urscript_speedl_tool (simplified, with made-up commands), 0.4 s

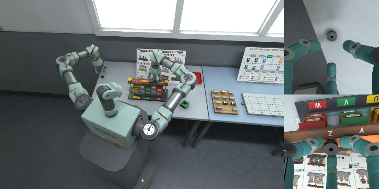R 66 973 849, 0 100 1, -74 0 67, 29, tips 0 -23 146, 20 11 146, -19 12 147. L -424 1086 1073, 0 100 0, 99 0 15, 43, tips 0 29 147, 25 -15 147, -26 -15 146. Base. Camera 1175, -3 81 59, 100 3 0

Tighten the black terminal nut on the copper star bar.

right: speedl(in_tool([0.000, 0.001, -0.002, 0.00, -0.01, -2.21]), a=5)
right: rq_move(201)
right: set_thumb([0.000, 0.000, 0.000])
right: set_index([0.000, 0.000, 0.000])
right: set_middle([0.000, 0.000, 0.000])
left: speedl(in_tool([0.000, 0.000, 0.000, 0.00, 0.00, 0.00]), a=5)
left: rq_move(179)
left: set_thumb([0.000, 0.000, 0.000])
left: set_index([0.000, 0.000, 0.000])
left: set_middle([0.000, 0.000, 0.000])
set_base([0.000, 0.000, 0.000])
